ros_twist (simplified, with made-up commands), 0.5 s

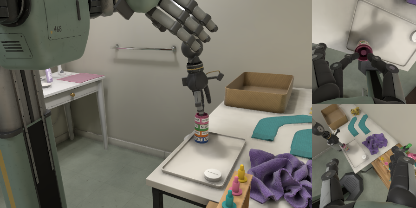R 498 -180 444, 50 56 -66, 68 -73 -10, 126, tips 0 -75 145, 23 74 147, 0 74 147, -23 74 147. L 517 204 133, 16 -2 -99, -2 -100 1, 18, tips 0 17 144, 23 -91 137, 0 -19 146, -23 -96 135. Camera 584 -709 473, -24 91 -33, 97 24 -4

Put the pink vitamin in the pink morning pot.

right_twist: {linear: {x: 0.001, y: 0.001, z: 0.000}, angular: {x: 0.00, y: 0.00, z: 0.00}}
right_gripper: {position: 0.126}
right_thumb: {thumb_x: 0.000, thumb_y: 0.000, thumb_z: 0.000}
right_index: {index_x: 0.000, index_y: 0.000, index_z: 0.000}
right_middle: {middle_x: 0.000, middle_y: 0.000, middle_z: 0.000}
right_ring: {ring_x: 0.000, ring_y: 0.000, ring_z: 0.000}
left_twist: {linear: {x: 0.000, y: 0.001, z: 0.013}, angular: {x: 0.00, y: 0.00, z: 0.00}}
left_gripper: {position: 0.041}
left_thumb: {thumb_x: 0.000, thumb_y: 0.028, thumb_z: -0.001}
left_index: {index_x: 0.000, index_y: -0.023, index_z: -0.017}
left_middle: {middle_x: 0.000, middle_y: -0.013, middle_z: 0.002}
left_ring: {ring_x: 0.000, ring_y: -0.013, ring_z: -0.013}
